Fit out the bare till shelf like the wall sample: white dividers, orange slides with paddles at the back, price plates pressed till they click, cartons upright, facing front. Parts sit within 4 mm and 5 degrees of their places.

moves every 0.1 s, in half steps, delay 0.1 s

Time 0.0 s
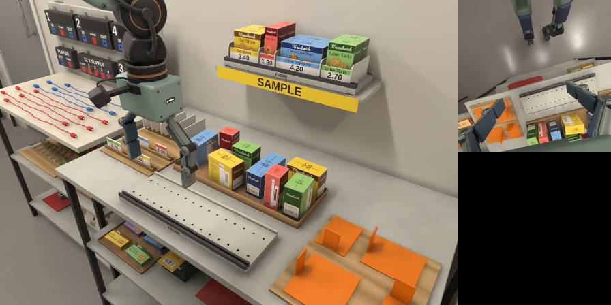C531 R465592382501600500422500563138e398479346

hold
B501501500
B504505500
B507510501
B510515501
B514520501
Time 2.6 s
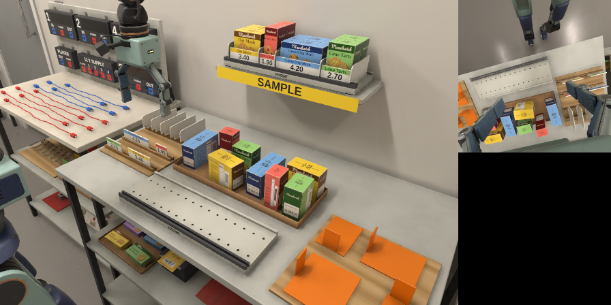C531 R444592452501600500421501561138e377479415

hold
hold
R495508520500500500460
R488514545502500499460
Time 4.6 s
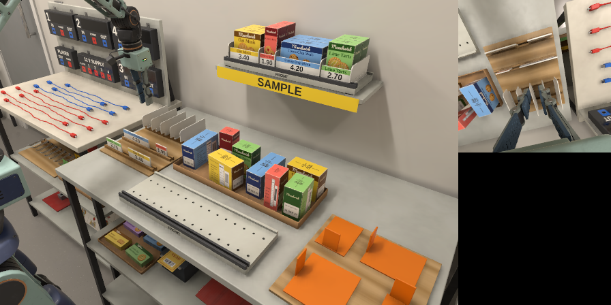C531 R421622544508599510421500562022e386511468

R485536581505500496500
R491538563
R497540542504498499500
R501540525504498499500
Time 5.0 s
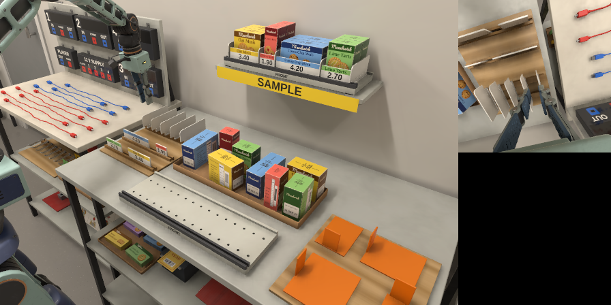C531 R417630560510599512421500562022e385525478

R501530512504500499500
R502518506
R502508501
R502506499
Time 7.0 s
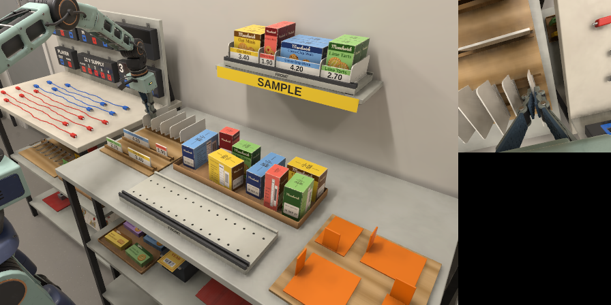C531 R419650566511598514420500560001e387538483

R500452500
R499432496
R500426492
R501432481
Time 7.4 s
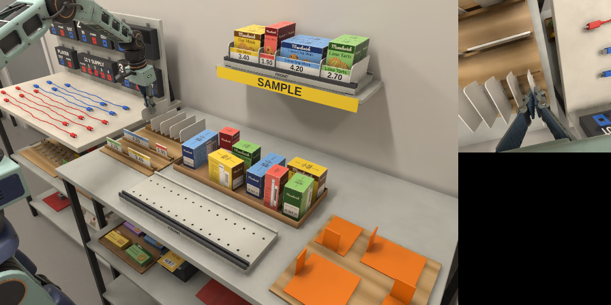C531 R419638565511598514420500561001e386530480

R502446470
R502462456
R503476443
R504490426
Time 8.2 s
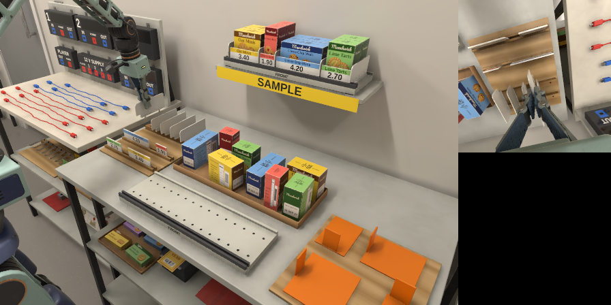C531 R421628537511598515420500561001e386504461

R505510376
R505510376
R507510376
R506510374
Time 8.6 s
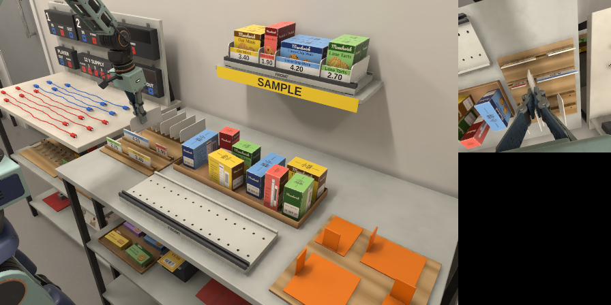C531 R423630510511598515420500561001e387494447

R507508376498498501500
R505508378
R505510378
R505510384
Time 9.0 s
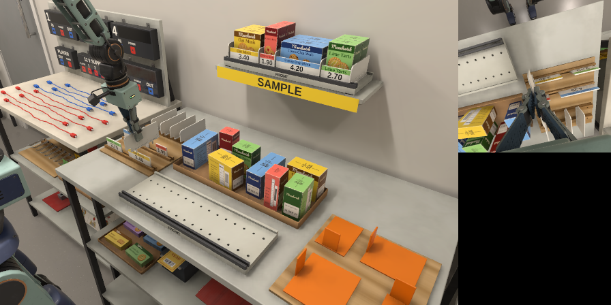C531 R424632482511598515420500560001e389488434

R505510399
R505518420
R504528441
R502540464
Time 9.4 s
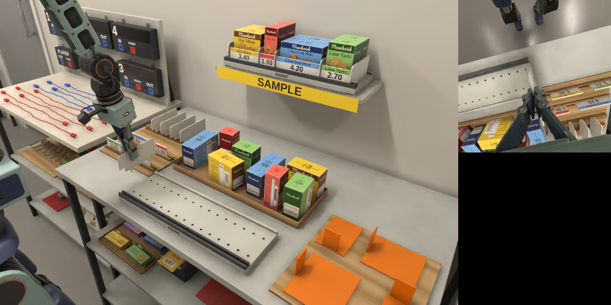C531 R426636462511598514420500560001e394487425

R501544481
R500534492
R499520498
R499510498
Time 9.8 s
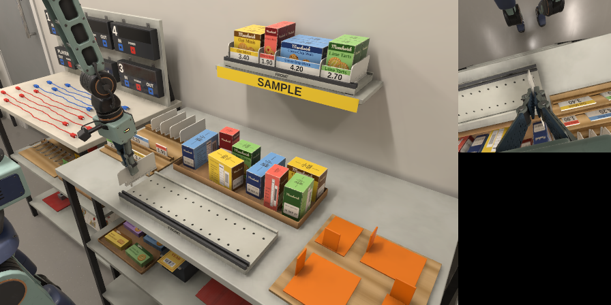C531 R426644458511598514420500560001e400491429

R500506500
hold
hold
hold
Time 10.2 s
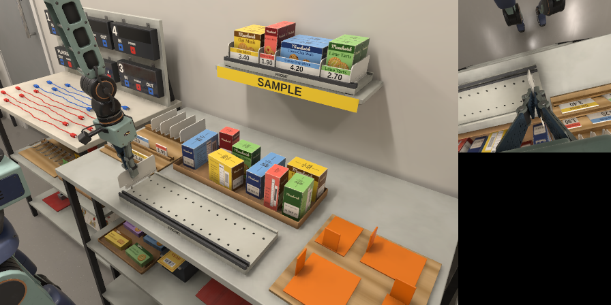C531 R426645458511598514420501560001e400492430

R500502500
R501504502
R502506501
R502508501
R501508504
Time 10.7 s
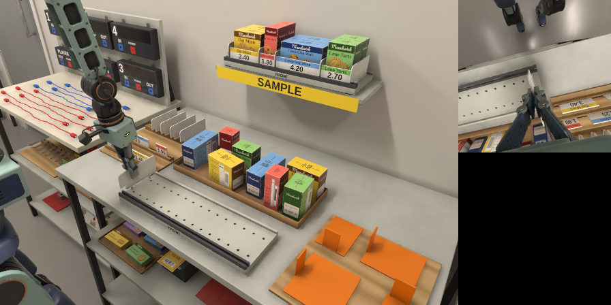C531 R426646458511598514420500560001e402493430

R501508504
R501508502
R500510500
R500510500
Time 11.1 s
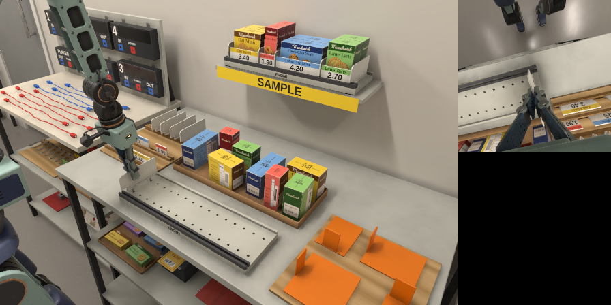C531 R426648459511598514420500560001e403495432

R500510500
R500510500
R500510500
R500510500
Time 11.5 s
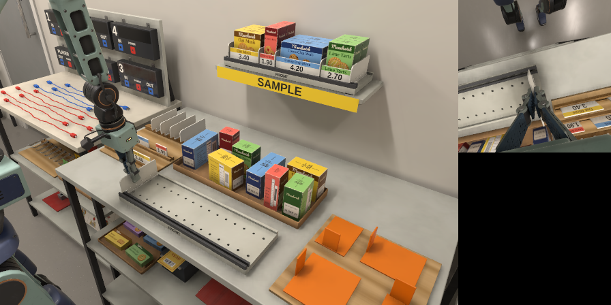C531 R426650459511598514420501560001e404496434

R500510500
R500508500
R500506500
hold
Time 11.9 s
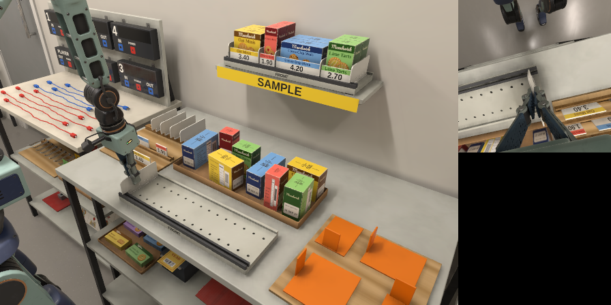C531 R426651459511598514420501560001e405497434

R500500500
hold
hold
hold
hold
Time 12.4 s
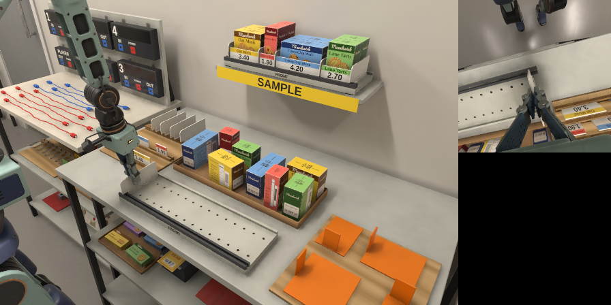C531 R426651459511598514420501560001e405497434

hold
R500500500500500500510
hold
hold
hold
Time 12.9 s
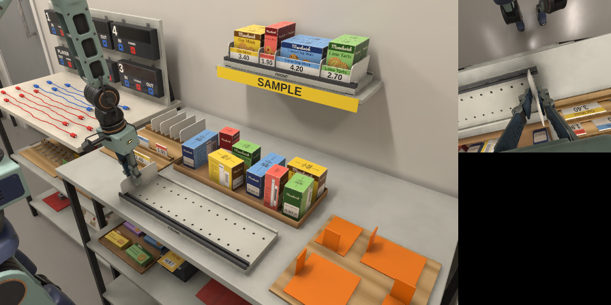C531 R426651459511598514420501560016e405497434

R499490498
R496470495
R494450493
R493442496
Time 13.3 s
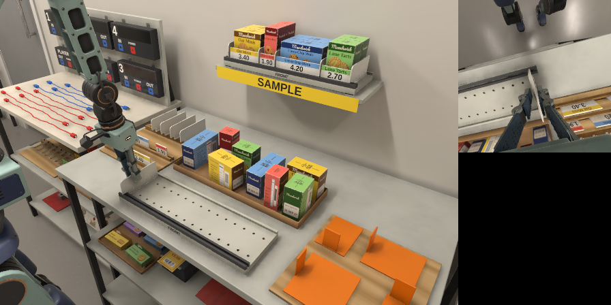C531 R426645458511598514420501560016e401492430

R495444505
R497454519
R499466540500500500506
R500476560
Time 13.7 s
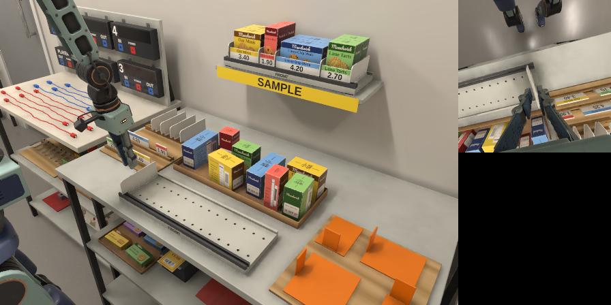C531 R425635462511598514420501560017e392486426

R501484579
R502490597
R504494611
R506496617500502500500
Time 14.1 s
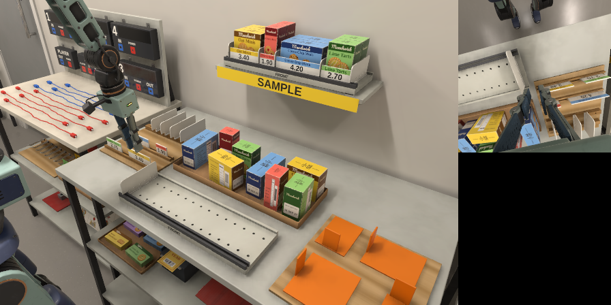C531 R425632483511598514420501560022e389489436

R506494619
R505494621
R504494619
R504494619
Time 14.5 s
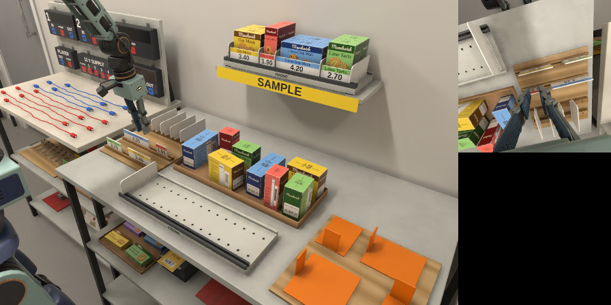C531 R426631509511599513420501561022e388496450

R504494619
R504494619
R506494617
R506494610502502501500
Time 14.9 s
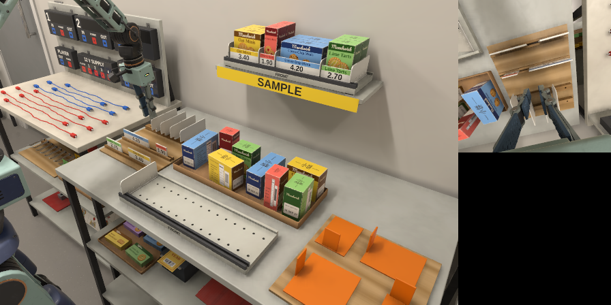C531 R426629535511599513420501561022e388507463

R507498598
R507508577
R505520557
R506528538
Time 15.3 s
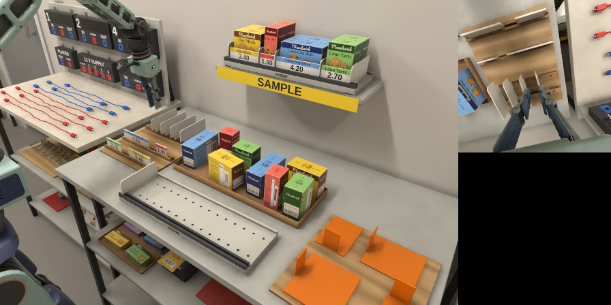C531 R427631553510599513421500561022e389520473

R506530521
R503524512
R501514504
R501508502
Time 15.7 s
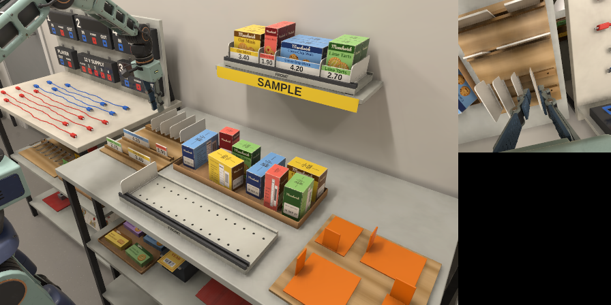C531 R428636556510599513421500561022e390525476

R502504499
hold
hold
hold
R503520503
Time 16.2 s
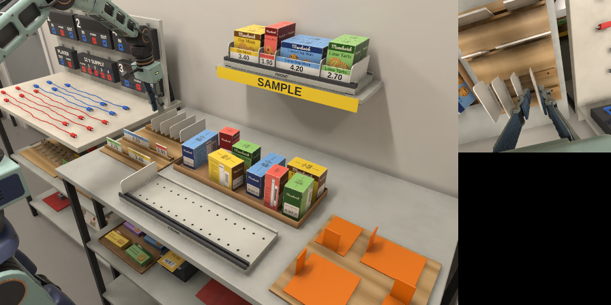C531 R428637556510598514421500561022e390525476

R504540505
R506552507
R507548509
R505538505
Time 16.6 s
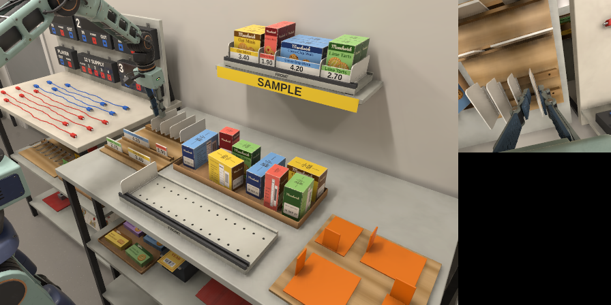C531 R429645557510599513421500561022e392533479

R503524503502500499478
hold
R500502500
R500500500
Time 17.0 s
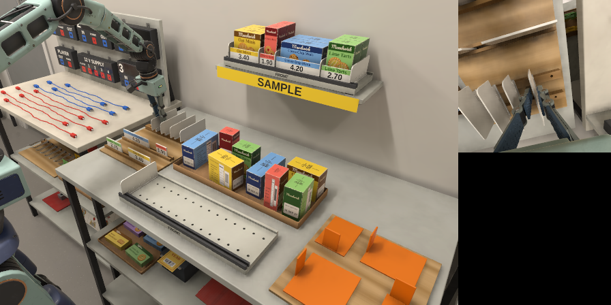C531 R430649558511598514421500561003e392535479

hold
hold
R500496500
R500476500
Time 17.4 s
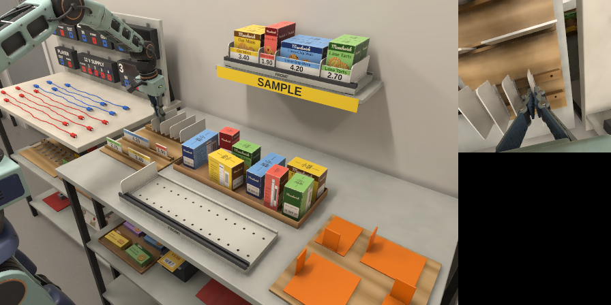C531 R429650558511598514421500561001e392535479

R500452500
R501430496
R502422491
R502430479
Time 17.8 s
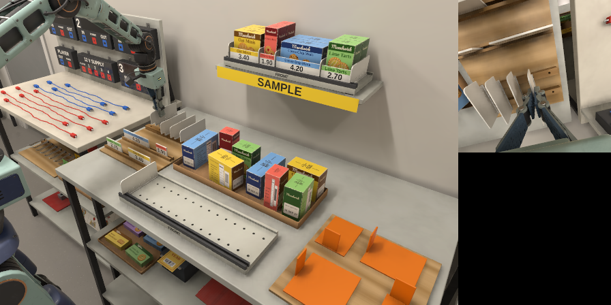C531 R430638557511598515421500561001e391526476

R505444465
R509462450498498501500
R511476437
R513490420
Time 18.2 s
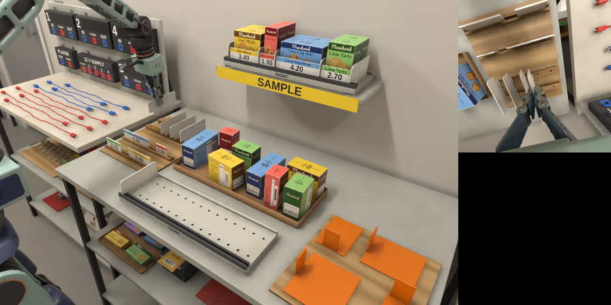C531 R431627548511598514420500560001e391514468

R516498402500500500500
R519504389
R518504381
R518504379
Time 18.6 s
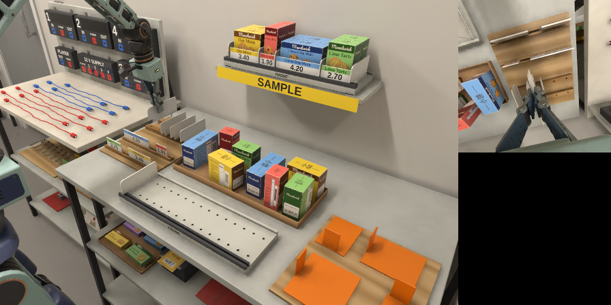C531 R435627526511598515420500560001e393502455

R520506380
R520506378
R520506378
R520504378
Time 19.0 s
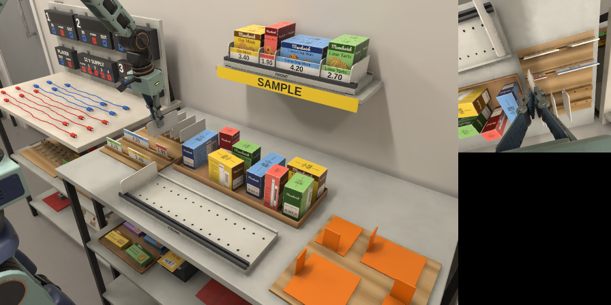C531 R440628499511598515420500561001e396494440

R520504380
R520506380
R520506378
R520504380
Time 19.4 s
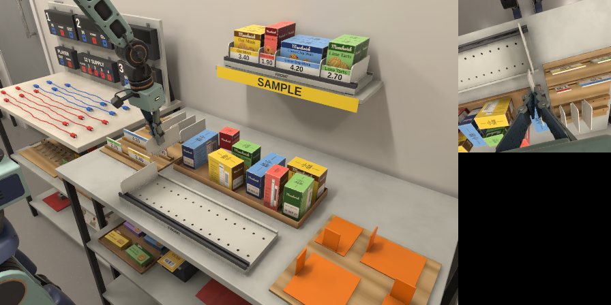C531 R445630469511598515420500561001e399490426

R520506384
R516510402500498500500
R513516421
R509530443
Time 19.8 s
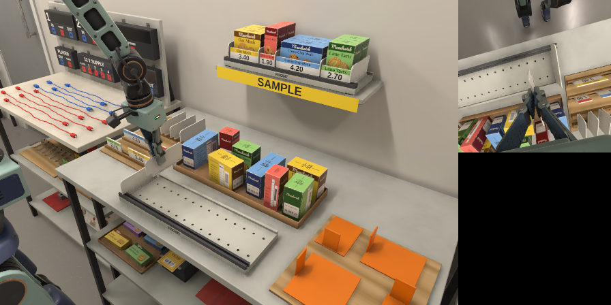C531 R449632447511598515420500560001e402489412

R506544461
R506548476
R503548487
R502536493
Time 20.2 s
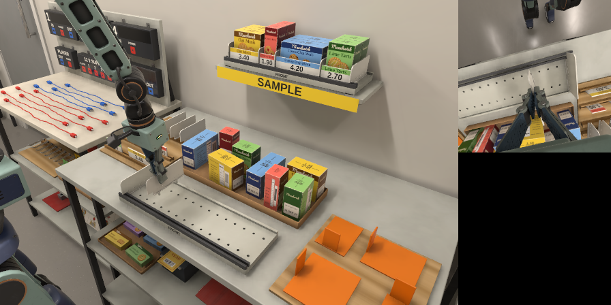C531 R450642441510598515420500560001e410494411

R501520498
R500510500
R500506500
hold
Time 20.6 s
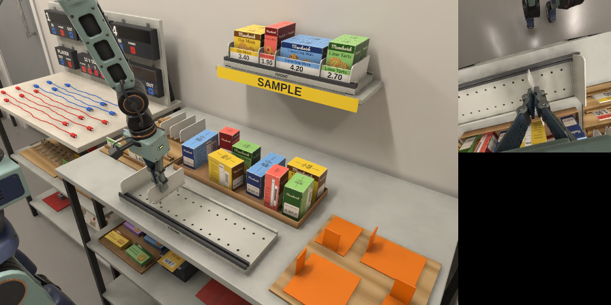C531 R451645440511598514420500560001e413496411

hold
hold
R500502500
R500504500498500499500
R500506500
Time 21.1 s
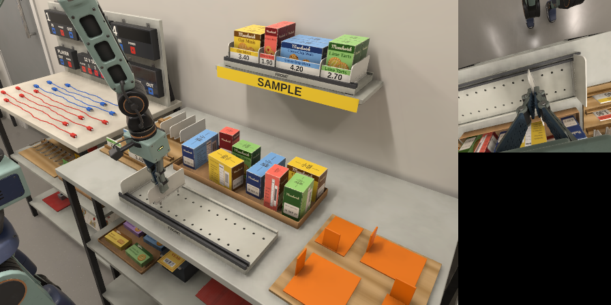C531 R451646440511598514420500560001e413496412

R498508501
R499510498
R500510500
R500510500
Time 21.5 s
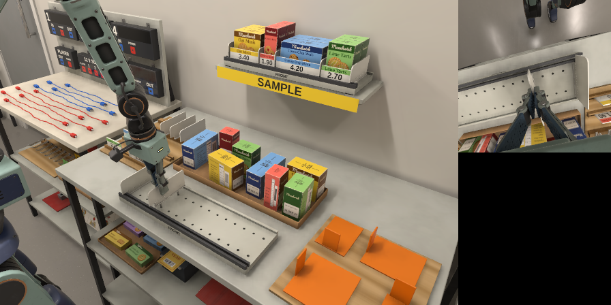C531 R450648440511598513420501560001e414498413

R500510500
R500510500
R500510500
R500510500
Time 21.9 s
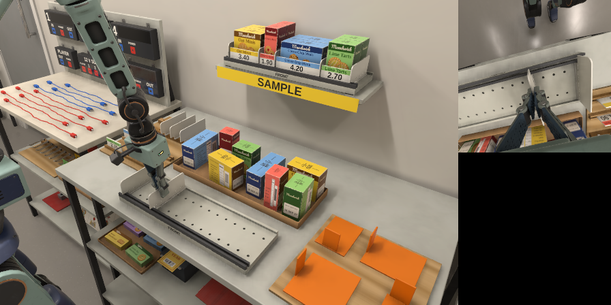C531 R451650440511598513420501560001e416499414

R500510500
R500508500
hold
R500500500
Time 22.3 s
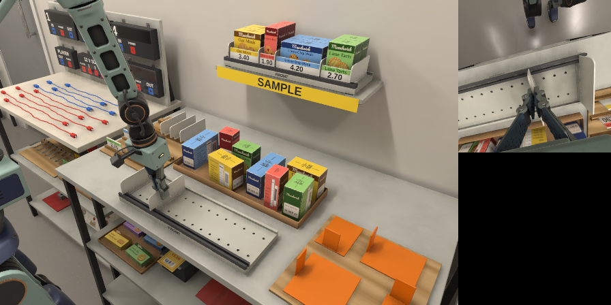C531 R451651440511598513420501560001e417500414

hold
hold
hold
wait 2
R500500500500500500510
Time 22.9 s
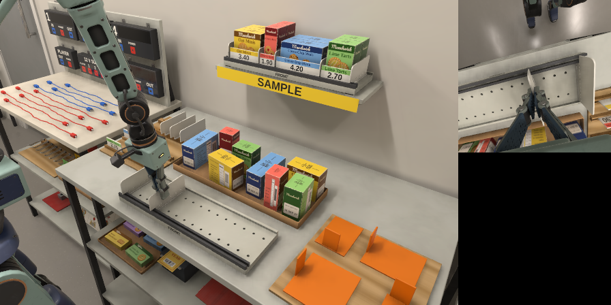C531 R451651440511598513420501560001e417500414

hold
hold
hold
hold
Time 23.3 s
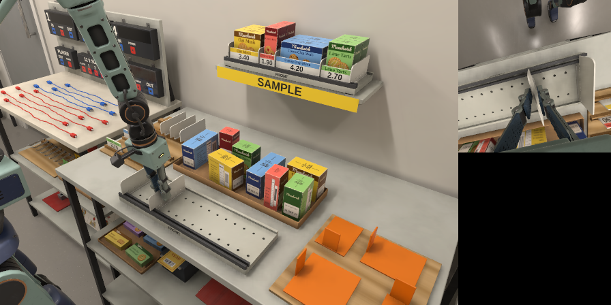C531 R451651440511598513420501560016e417500414

R498484499
R495460495
R493442496
R491438498
